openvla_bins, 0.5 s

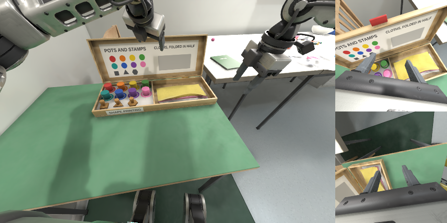R 263 -98 395, -7 57 82, 15 82 -56, 59. L -64 -264 426, 4 -1 100, 92 39 -4, 82. Base. Head 4 47. Camera 385, 0 -68 -73

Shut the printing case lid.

137 146 102 122 128 128 152 125 91 139 153 116 68 203 128 128 128 128 128
